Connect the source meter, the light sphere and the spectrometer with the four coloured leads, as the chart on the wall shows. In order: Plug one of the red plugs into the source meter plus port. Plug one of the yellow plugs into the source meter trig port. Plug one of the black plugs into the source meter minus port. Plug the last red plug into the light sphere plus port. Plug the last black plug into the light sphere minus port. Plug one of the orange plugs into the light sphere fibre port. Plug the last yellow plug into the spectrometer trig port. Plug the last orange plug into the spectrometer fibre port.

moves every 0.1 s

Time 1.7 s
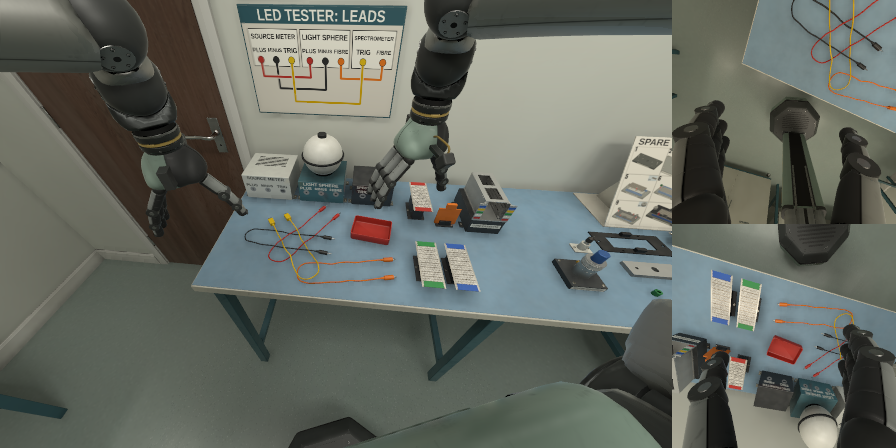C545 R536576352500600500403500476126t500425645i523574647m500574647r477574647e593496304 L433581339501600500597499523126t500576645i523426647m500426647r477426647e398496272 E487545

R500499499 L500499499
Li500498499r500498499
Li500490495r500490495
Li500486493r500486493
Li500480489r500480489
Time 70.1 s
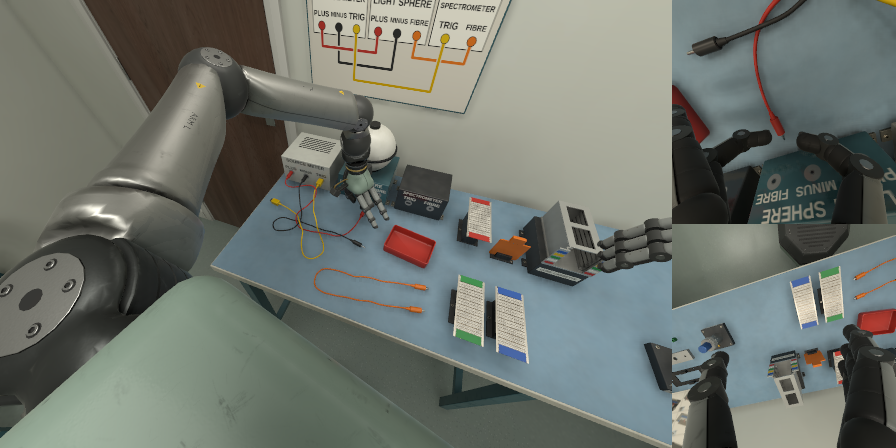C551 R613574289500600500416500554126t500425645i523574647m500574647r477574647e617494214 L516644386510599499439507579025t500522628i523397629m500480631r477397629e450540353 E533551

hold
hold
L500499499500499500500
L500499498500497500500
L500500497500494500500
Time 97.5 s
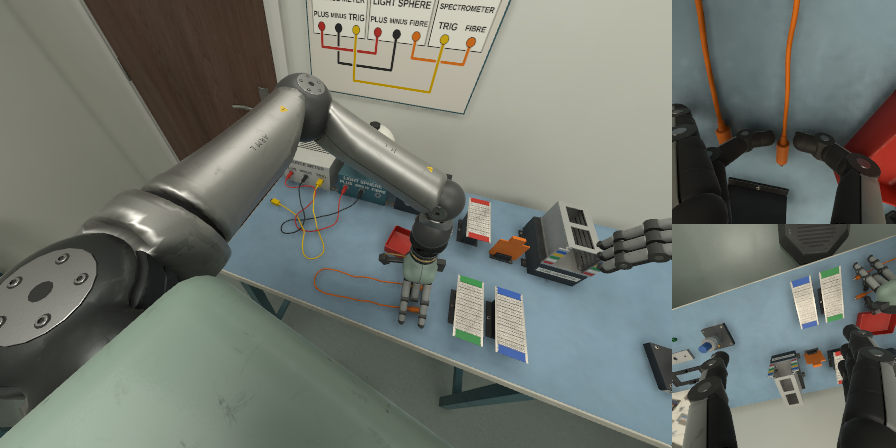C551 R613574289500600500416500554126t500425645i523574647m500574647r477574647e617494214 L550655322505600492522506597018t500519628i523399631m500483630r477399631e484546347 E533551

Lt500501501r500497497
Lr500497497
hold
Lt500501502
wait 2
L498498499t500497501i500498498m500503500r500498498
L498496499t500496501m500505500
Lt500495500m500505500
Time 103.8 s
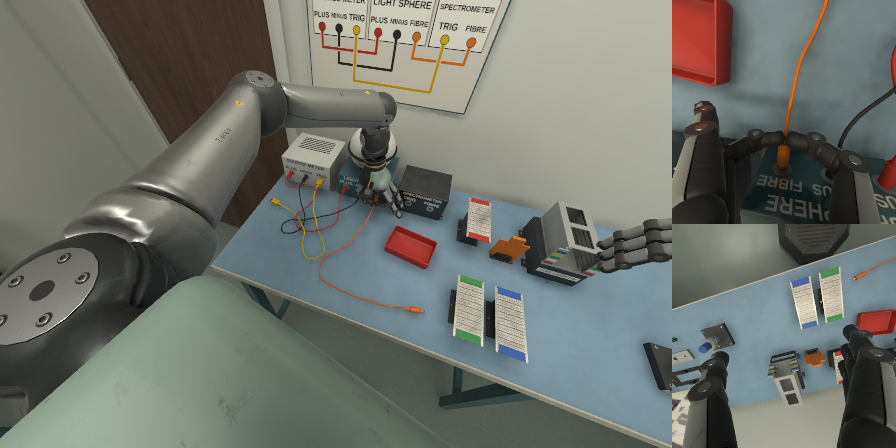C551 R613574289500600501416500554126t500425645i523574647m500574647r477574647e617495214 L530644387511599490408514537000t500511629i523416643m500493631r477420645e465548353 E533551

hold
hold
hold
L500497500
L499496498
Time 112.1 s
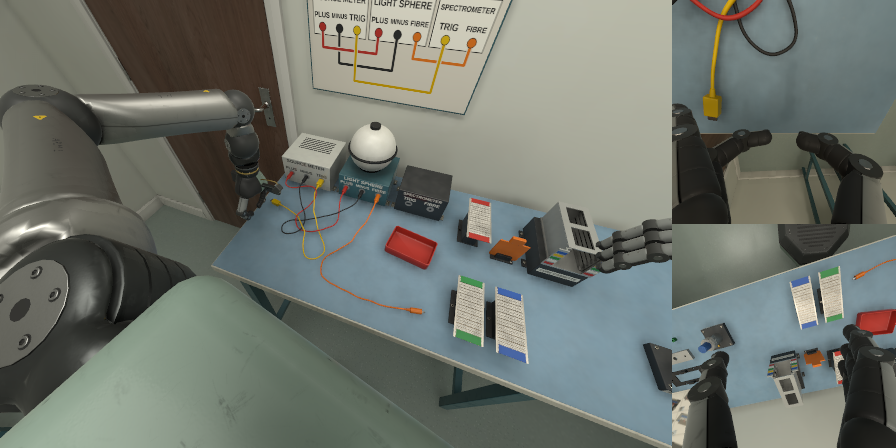C551 R613574289500600500416500554126t500425645i523574647m500574647r477574647e617495214 L436641378490599493464490407025t500522629i523399631m500480631r477398629e396545334 E533551

hold
L501501500
L501502501
L501505503499500500500
L502508504499500499500
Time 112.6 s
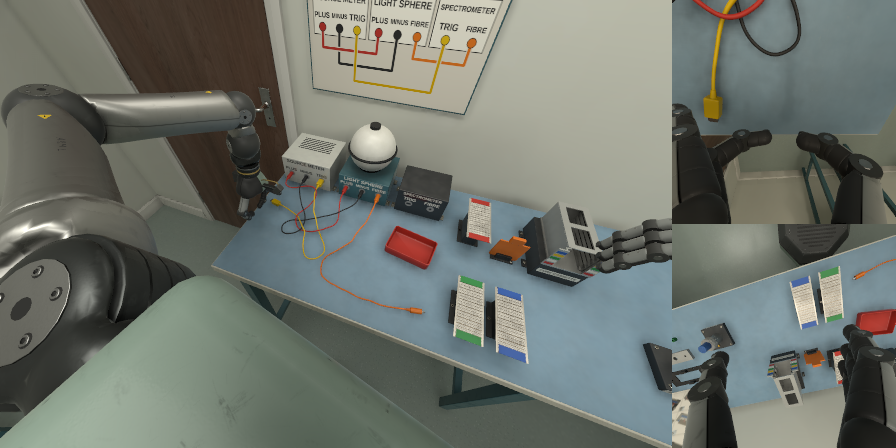C551 R613574289500600500416500554126t500425645i523574647m500574647r477574647e617495214 L436643380490599493464490407025t500522629i523399631m500480631r477398629e398545335 E533551

L502511503
L501513502
L501512500
L500510499
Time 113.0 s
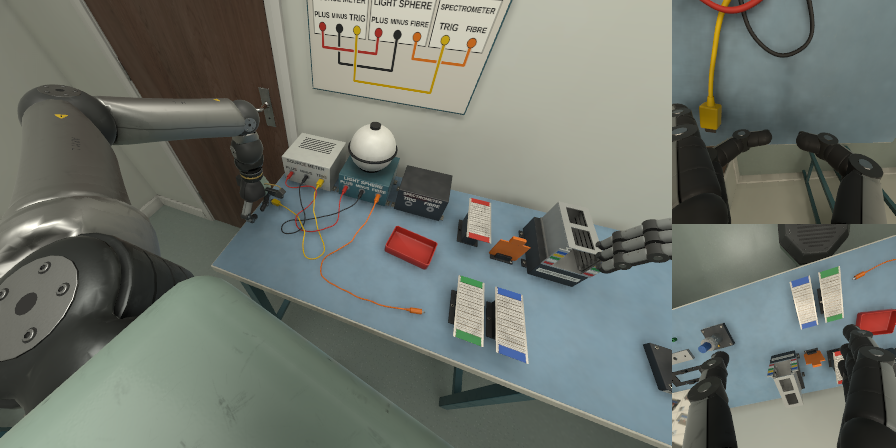C551 R613574289500600500416500554126t500425645i523574647m500574647r477574647e617495214 L437649381491599492464489407025t500522629i523399631m500480631r477398629e400547336 E533551

L500507499
L500505499
L501503499
L500502498i500498498
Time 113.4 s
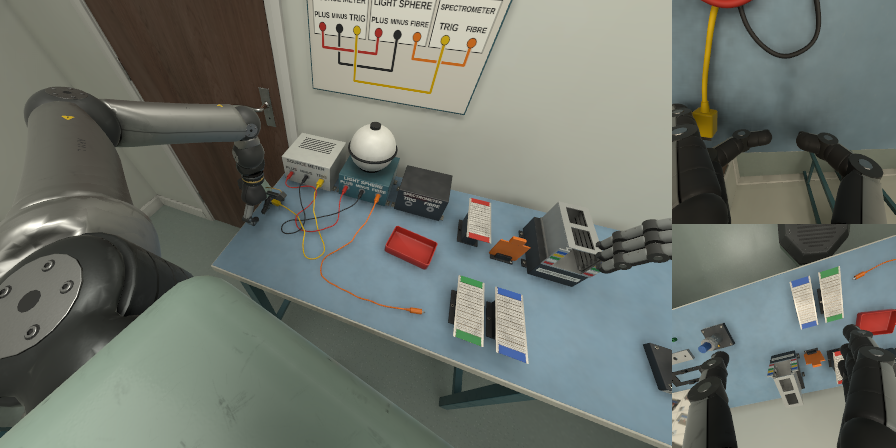C551 R613574289500600500416500554126t500425645i523574647m500574647r477574647e617495214 L437652381491599492464490407025t500522629i523399631m500480631r477398629e400547337 E533551

L499501496
L497499493i500498498
L494499488499500500500i500498498
L492499484
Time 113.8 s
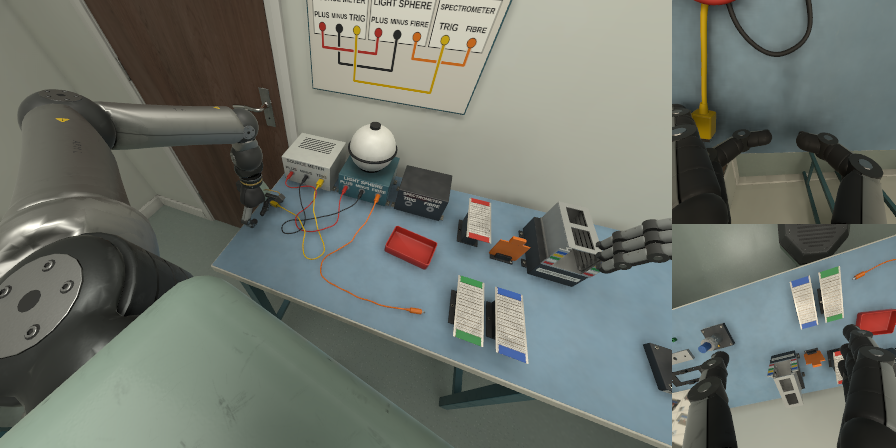C551 R613574289500600500416500554126t500425645i523574647m500574647r477574647e617495214 L436652378491599492464489407025t500522629i523398630m500480631r477398629e398548335 E533551

L490499479i500498498
L489499476i500501500
L489499476i500499498
L490499479i500501500
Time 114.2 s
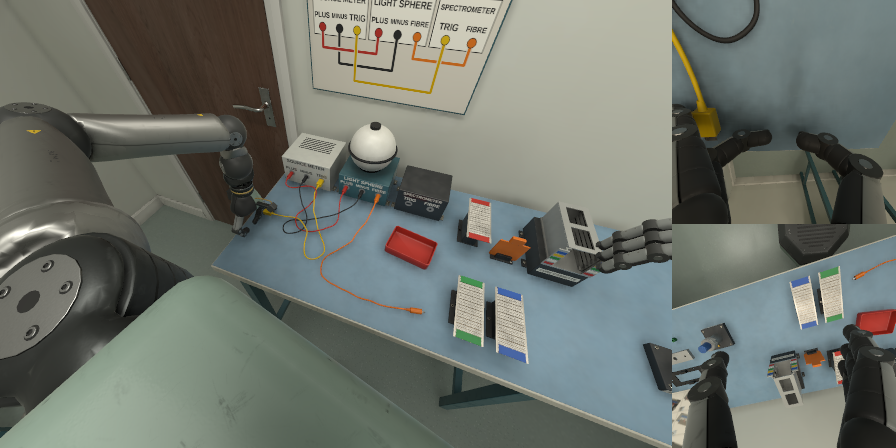C551 R613574289500600500416500554126t500425645i523574647m500574647r477574647e618495214 L431652370491599492464490407025t500522629i523399630m500480631r477398629e390550329 E533551

L492496483i500501500
L495493489500500500500i500501499
L498488495501498500500i500496495
L501484499502497500500i500497497
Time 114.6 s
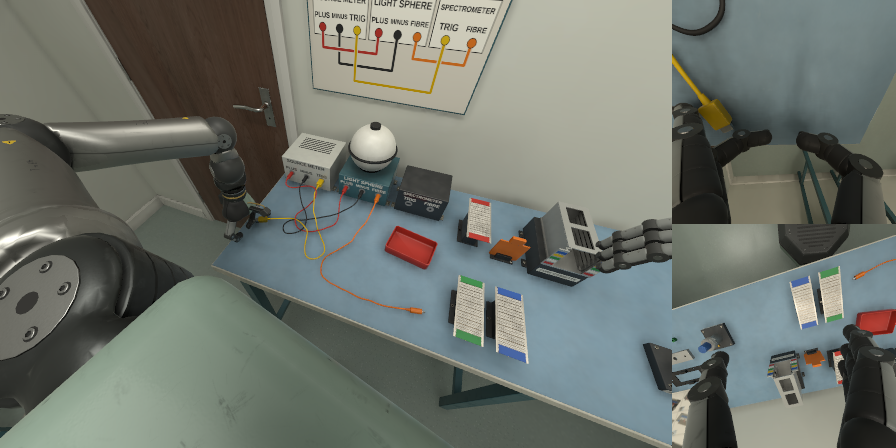C551 R613574289500600500416500554126t500425645i523574647m500574647r477574647e618495214 L429649365492599493465490407025t500522629i523402634m500480631r477398629e386551324 E533551

L506485504503497499500i500498498
L511490509503496499500i500498498
L516495513504494499500i500498498
L520498516505493499500
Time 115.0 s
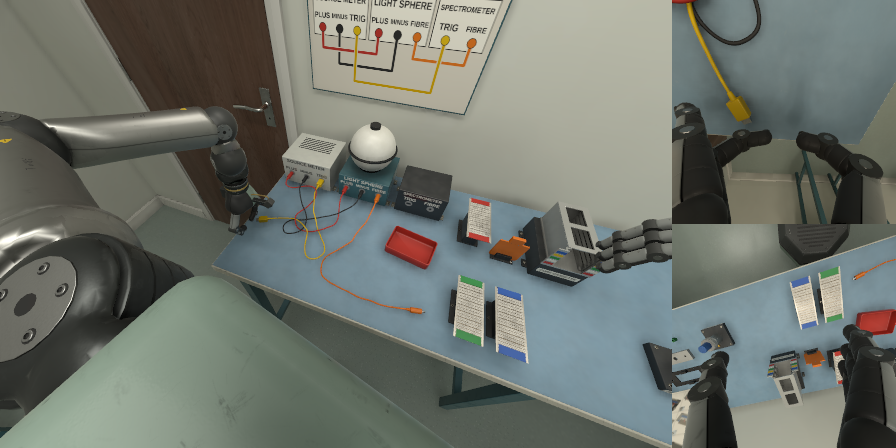C551 R613574289500600500416500554126t500425645i523574647m500574647r477574647e618495215 L433645369493600497472495404025t500522629i523404635m500480631r477398629e387550325 E533551

L521498518505493500500i500496497
L521498518505494500500e517492516
L519498515505494499500e515493513
L516498512505495499500i500496496e514494511
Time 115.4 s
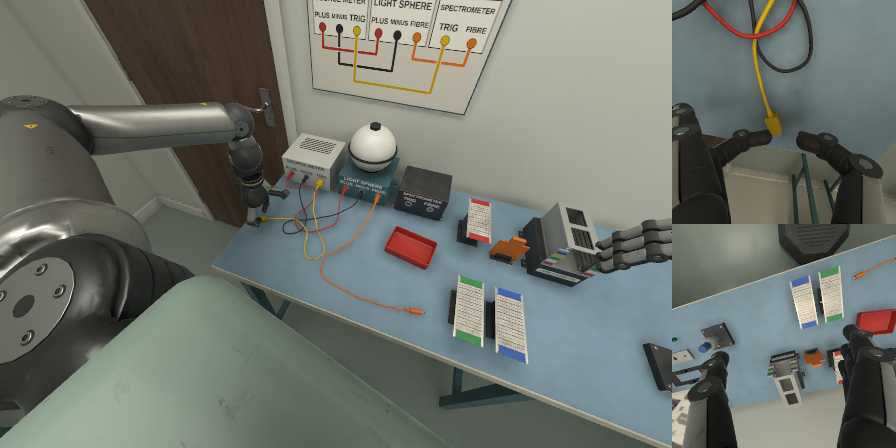C551 R613575289500600500416500554126t500425645i523574647m500574647r477574647e617495214 L442645377494600504481502402025t500522629i523401633m500480631r477398629e393547331 E533551

L513498510504496500500i500496496e512495510
L510498508503497500500e509498508
L506499504e508498506
L504499502e504500504
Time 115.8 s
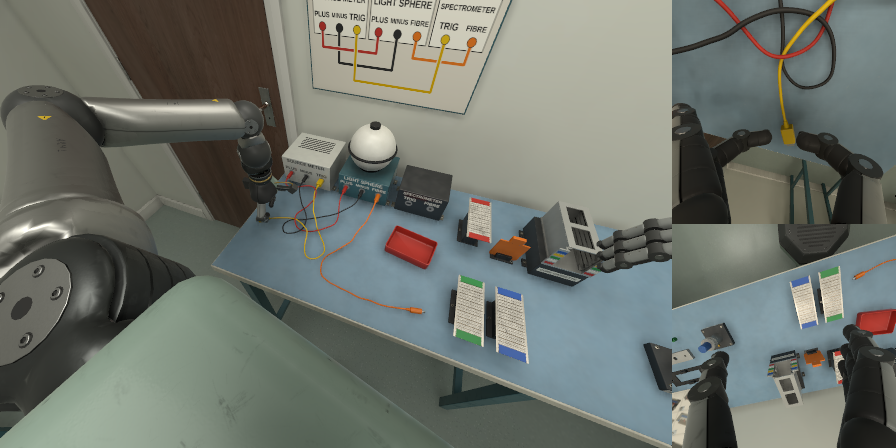C551 R613574289500600500416500554126t500425645i523574647m500574647r477574647e617494214 L446644381494600507486506401025t500522629i523401633m500480631r477398629e397545334 E533551

Le502501502
hold
hold
L500500499500498500500t500498500m500502500
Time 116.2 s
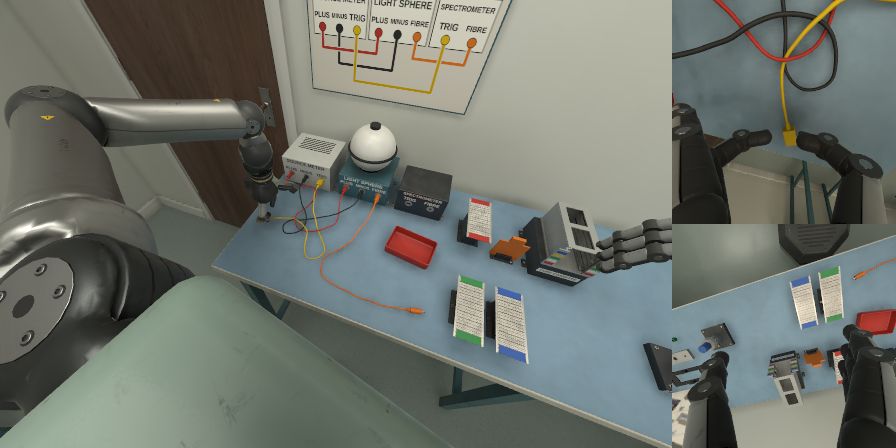C551 R613574289500600500416500554126t500425645i523574647m500574647r477574647e617495214 L447644381494600507486506401025t500522629i523401633m500480631r477398629e397546335 E533551

L499501499501496500500t500498499i500497497m500504498r500501501
L498503499501494500500t500499500i500496496m500502500r500499500
L497505499500491500500t500499500i500498498
L497508499500489500500
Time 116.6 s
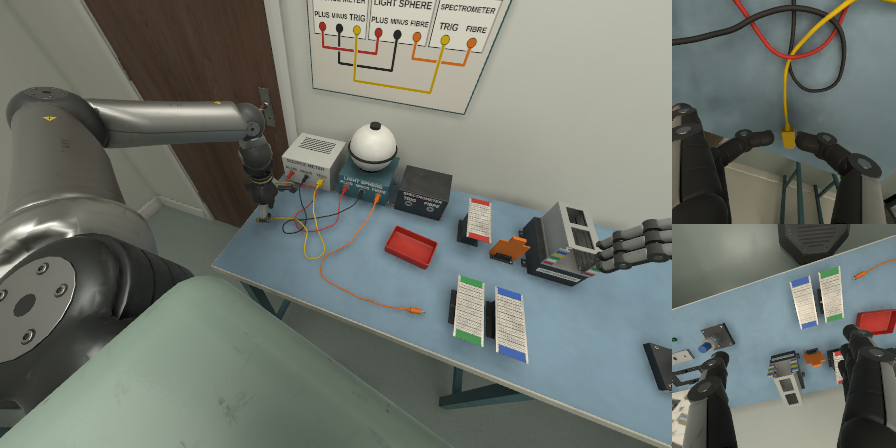C551 R613574289500600500416500554126t500425645i523574647m500574647r477574647e617495214 L446646381493600507495507400021t500521629i523402633m500482631r477397629e397547335 E533551

L497510499501489500500
L497511499501491500500i500495496
L498512498500494500500
L499511499
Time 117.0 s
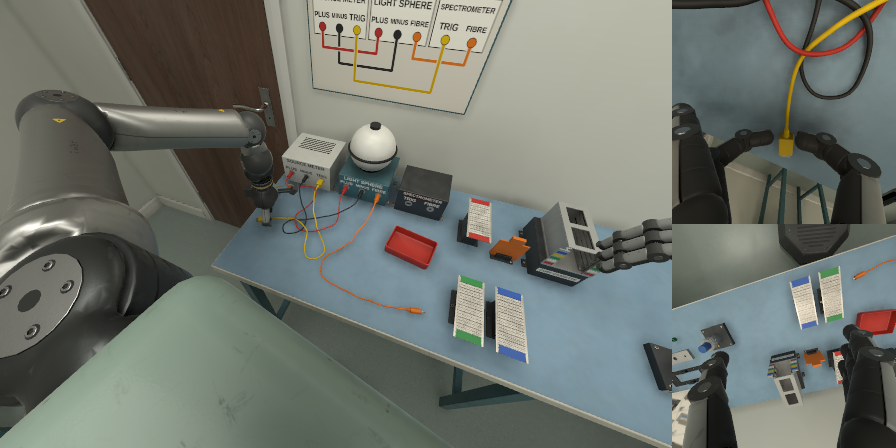C551 R613574289500600500416500554126t500425645i523574647m500574647r477574647e617495214 L445651382492599507508507401021t500520629i523402633m500482631r477398630e398548336 E533551

L499509499
L500506499i500498498
L500503498
hold
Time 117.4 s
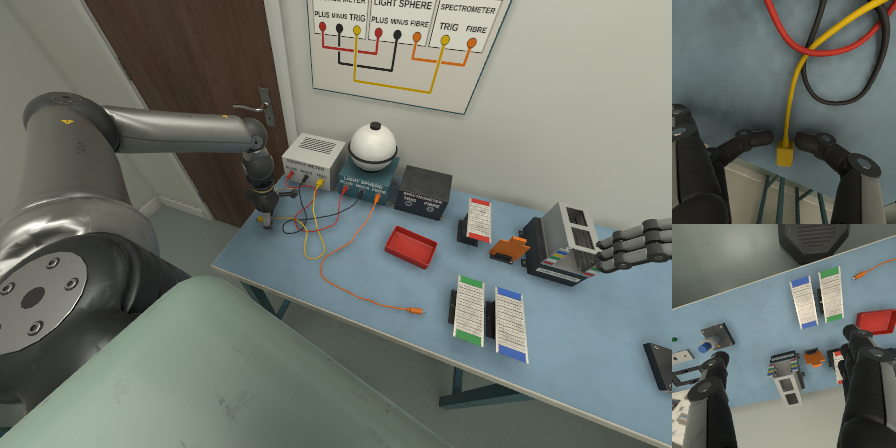C551 R613574289500600500416500554126t500425645i523574647m500574647r477574647e617495214 L445655382492600506509507401020t500520629i523399631m500482631r477398630e399549336 E533551

Li500498498
L500500499i500497497
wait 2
L500498499t500497501i500498498m500504500r500499499
L499496498t500496501m500506500
L499496498t500495500
Lt500496500m500506500
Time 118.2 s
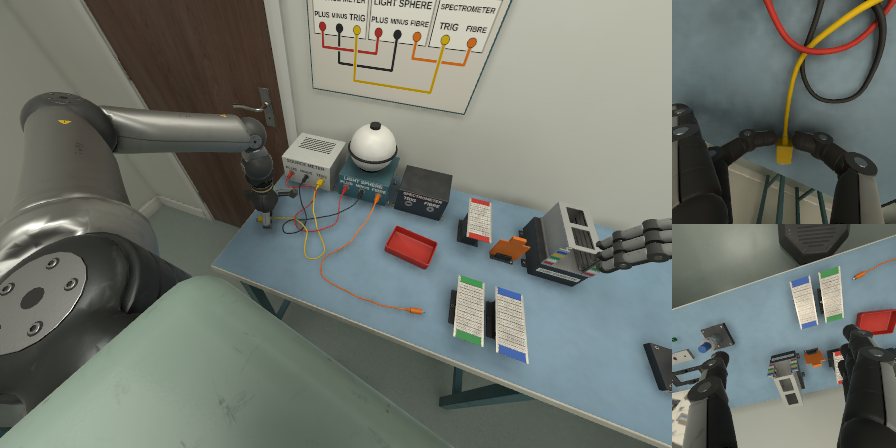C551 R613574289500600500416500554126t500425645i523574647m500574647r477574647e617495214 L444654381492600506509507401013t500517629i523400632m500486631r477399630e399549336 E533551

Lt500496500m500506500
Lm500506500
Lt500496499m500506499
Lt500496499m500505499
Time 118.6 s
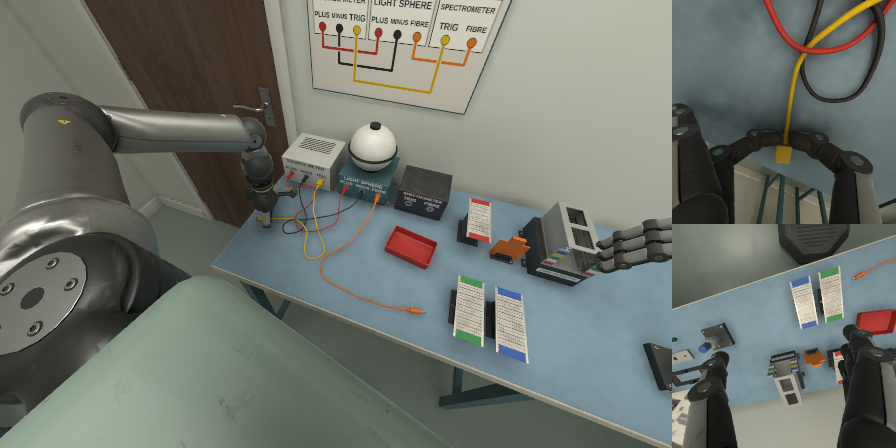C551 R613574289500600500416500554126t500425645i523574647m500574647r477574647e617495214 L444654381492600506509507401003t500513629i523400632m500493631r477399630e399549336 E533551

Lt500496500
Lt500499499m500503498r500499499
Lt500497498i500499499m500506497r500501501
Li500502501m500507496r500503502
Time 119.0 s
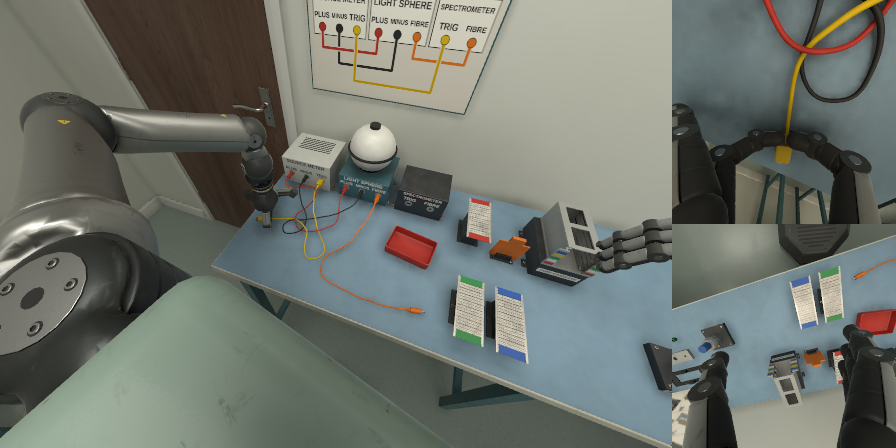C551 R613574289500600500416500554126t500425645i523574647m500574647r477574647e617495214 L444654381492599506509507401001t500512629i523400632m500494631r477399631e399549336 E533551

L500498499t500496497i500503502m500507496r500504503
L501494498i500503502m500508495r500504503
L502489496501501500500t500495497i500501501r500506505
L503481494501506499500m500509494r500506505
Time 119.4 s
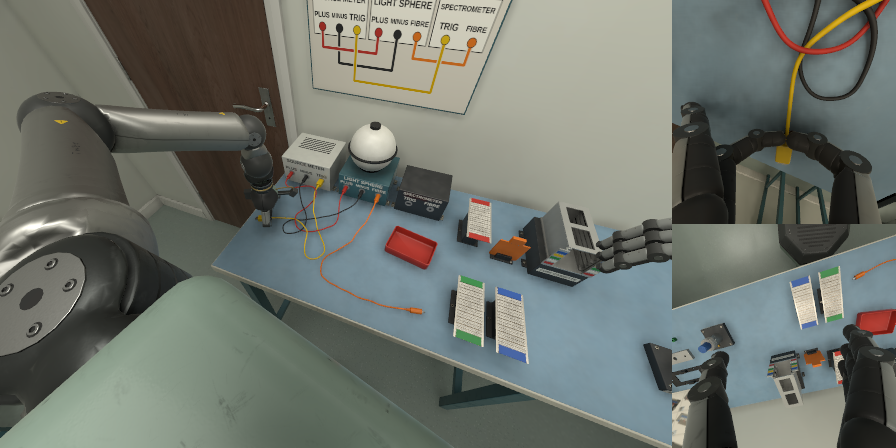C551 R613574289500600500416500554126t500425645i523574647m500574647r477574647e617495214 L445652381492599507508508401000t500512629i523408638m500494631r477404635e398548335 E533551

L505475491500513499500i500499499m500510494r500506504
L508474488499520499500t500494496m500511493r500502501
L511474487499526499500i500502501r500501500
L513476485499529498500t500493496i500504503m500512493r500504503
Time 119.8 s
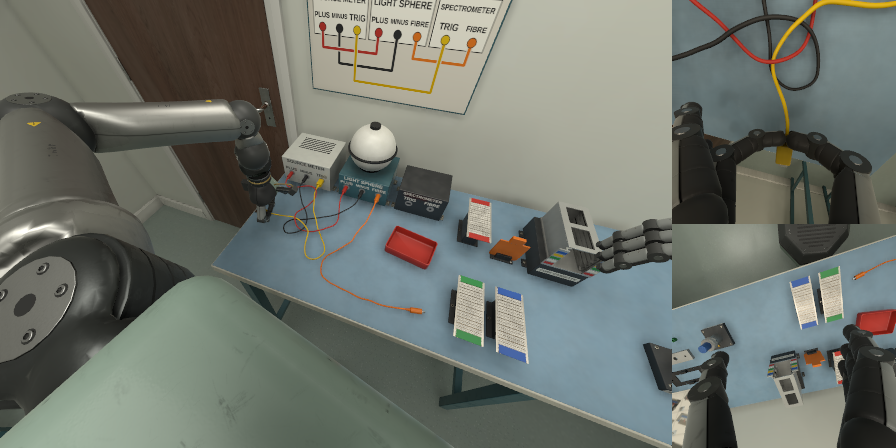C551 R613574289500600500416500554126t500425645i523574647m500574647r477574647e617495214 L447642377496600508485507401000t500512629i523407637m500494631r477409638e393547331 E533551

L516478485499532498500i500506504m500513492r500507504
L521482486499533498500
L525486487498533499500t500492496i500502501r500503501
L529490489498533499500i500502501r500504502
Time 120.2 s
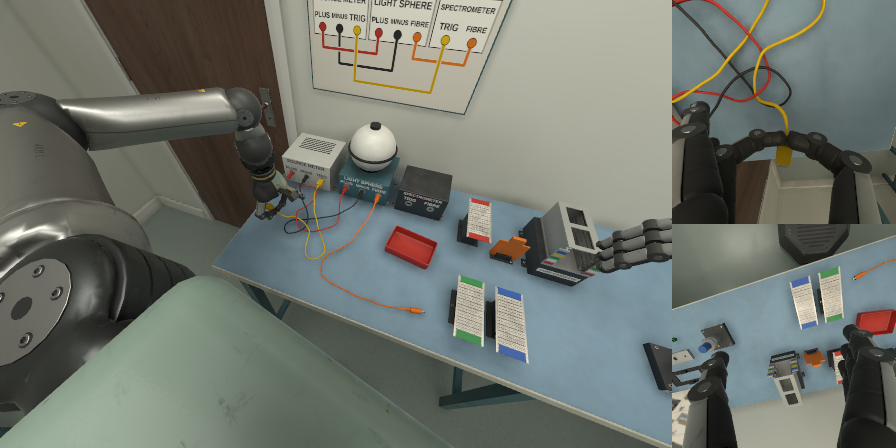C551 R613574289500600500416500554126t500425645i523574647m500574647r477574647e618495215 L457633371503600507436507423000t500512629i523413641m500495631r477416642e393546331 E533551

L531493490498533499500i500503501r500505502
L532495491498533499500e521490516
L534495491498533498500t500492495i500504502r500504502
L533495492498532499500i500505502
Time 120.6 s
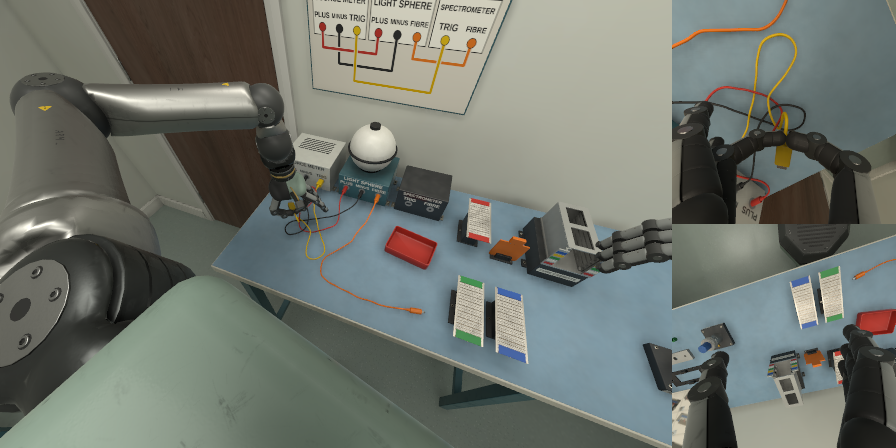C551 R613575289500600500416500554126t500425645i523574647m500574647r477574647e617495214 L471631367507600502407507464000t500511629i523416642m500495631r477421644e402542338 E533551

L532496494498532499500
L533498496498532499500i500504502
L533500496498531500500e536490517
L532500498498528501500
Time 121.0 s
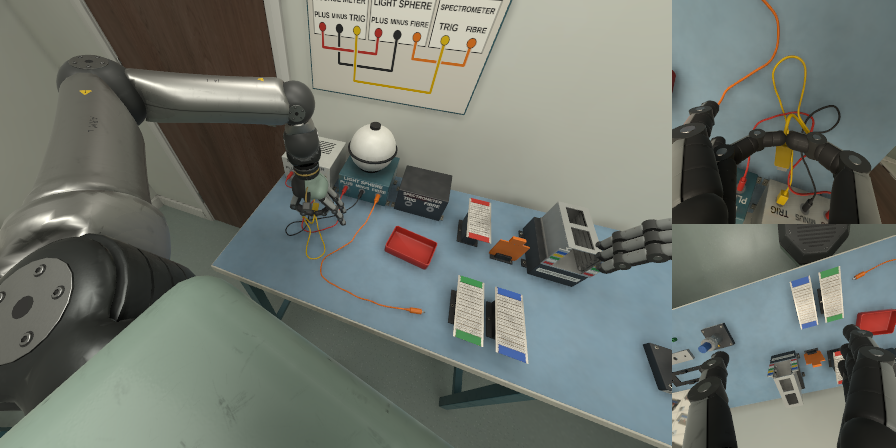C551 R613574289500600500416500554126t500425645i523574647m500574647r477574647e617495214 L486630365506600495401507512000t500511629i523421645m500495631r477422645e415539345 E533551

L533500499499523500500e540487513
L539502498499515500500e544486512
L545502499500508500500
L544502499500504500500
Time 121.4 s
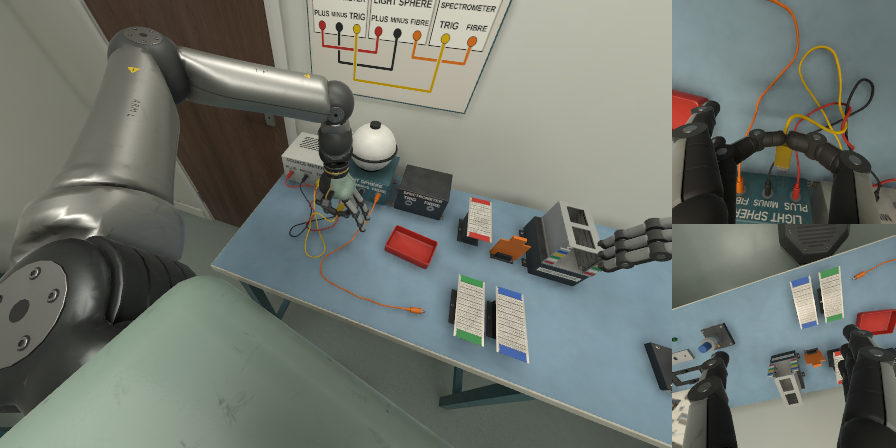C551 R613574289500600500416500554126t500425645i523574647m500574647r477574647e617494214 L503631365504600492407506536000t500511629i523422645m500495631r477422645e434533350 E533551

L540502499
L533501499
L524501499
L516500499
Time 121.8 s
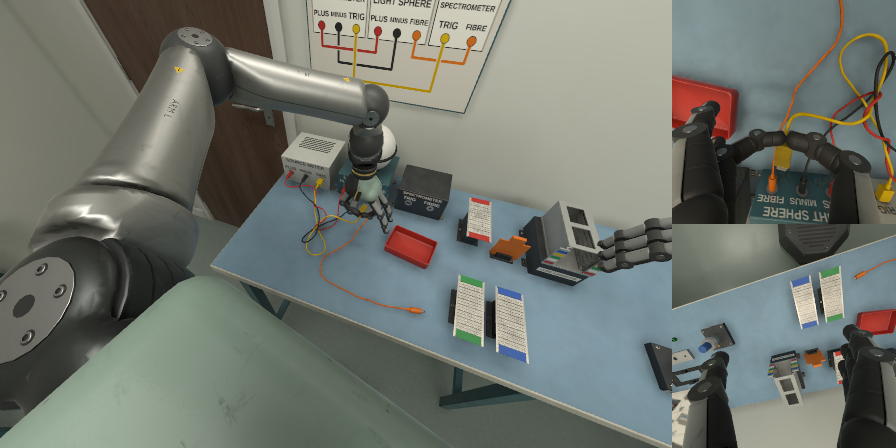C551 R613574289500600500416500554126t500425645i523574647m500574647r477574647e617494214 L517632365503600492407506537000t500511629i523422645m500495631r477422645e448534352 E533551

L510499499
L504499499
hold
hold
hold
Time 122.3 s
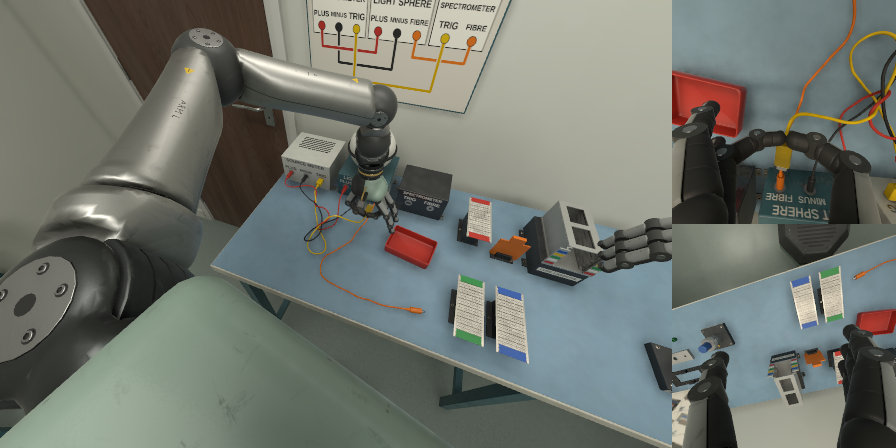C551 R613574289500600500416500554126t500425645i523574647m500574647r477574647e617494214 L520632365504600492407506537000t500511629i523422645m500495631r477422645e450534352 E533551

hold
L498500500
hold
hold
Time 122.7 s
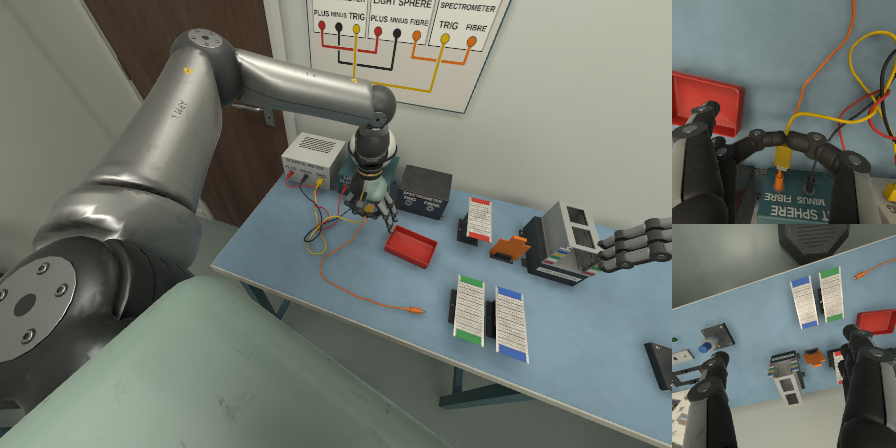C551 R613574289500600500416500554126t500425645i523574647m500574647r477574647e617494214 L520632365504600492407506537000t500511629i523422645m500495631r477422645e450535353 E533551

hold
L504499498
L510500498
L519500497
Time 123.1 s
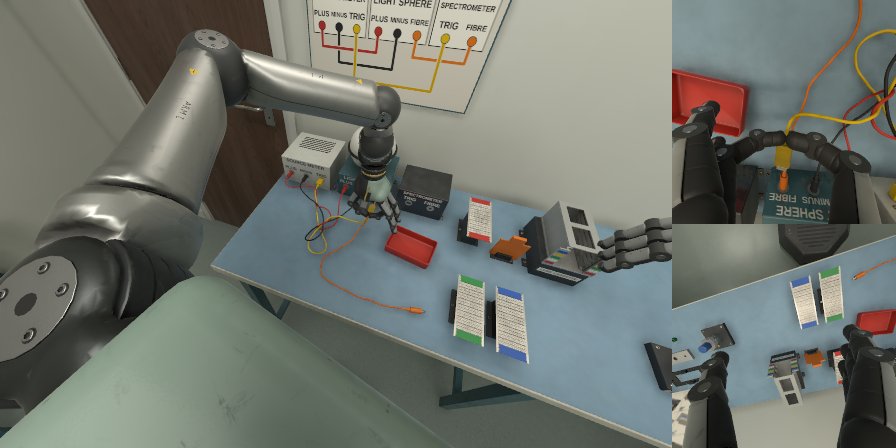C551 R613574289500600500416500554126t500425645i523574647m500574647r477574647e617494214 L523632365504600492407507537000t500511629i523422645m500495631r477422645e452535353 E533551

L528501496e530501499
L536502495e537501497
L540503495e543502494
L537504497501500500500e541507493
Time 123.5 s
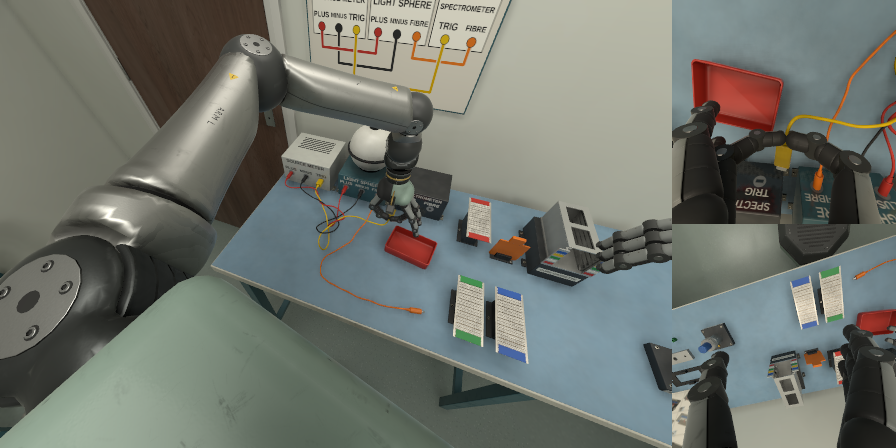C551 R613574289500600500416500554126t500425645i523574647m500574647r477574647e617495214 L539634363503600492407506537000t500511629i523422645m500495631r477422645e467536351 E533551

L531506501e534509493
L522512507e529510493
L515516513
L510514517
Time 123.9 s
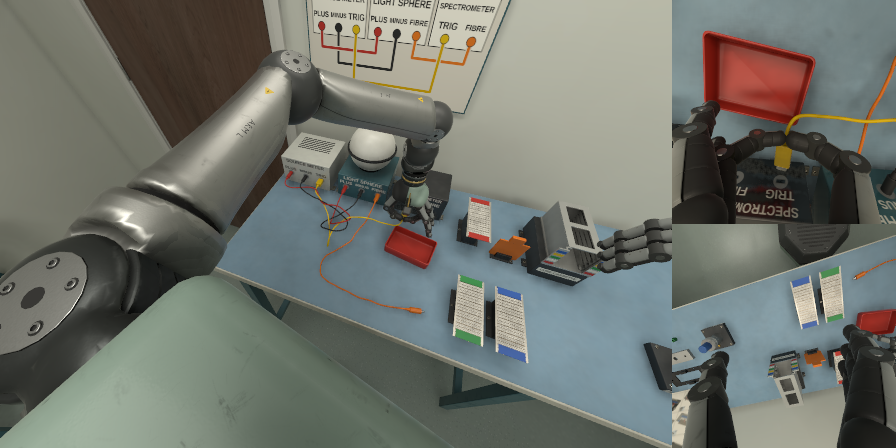C551 R613574289500600501416500554126t500425645i523574647m500574647r477574647e617494214 L549640368503600492407506537000t500511629i523422645m500495631r477422645e480539348 E533551

L507510517
L504504513
L502501507
hold
